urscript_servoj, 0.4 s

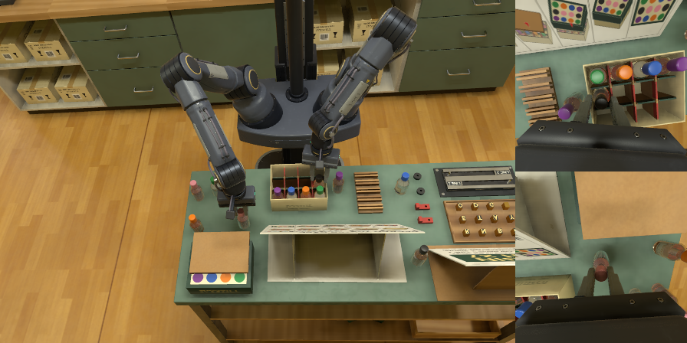R joints 8 37 19 93 -37 60 27, 502 -194 95, 0 0 -100, 2 -100 0, 22. L joints -19 28 11 121 -43 39 49, 383 62 98, 18 -4 -98, -23 -97 0, 33. Torso joints 501. Base. Camera 1120 -7 1255, -55 -10 -83, -2 99 -10
servoj([0.1411, 0.6481, 0.3255, 1.6194, -0.6395, 1.0489, 0.4724]) # right
rq_move(204) # right
servoj([-0.3380, 0.4811, 0.1876, 2.1099, -0.7462, 0.6877, 0.8591]) # left
rq_move(179) # left
set_torso([0.501])
set_base([0.000, 0.000, 0.0000])

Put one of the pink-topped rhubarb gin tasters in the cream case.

servoj([0.1012, 0.5648, 0.3614, 1.5939, -0.5876, 1.1635, 0.4429]) # right
rq_move(255) # right
servoj([-0.2850, 0.3729, 0.2400, 2.0793, -0.6475, 0.7807, 0.7136]) # left
rq_move(162) # left
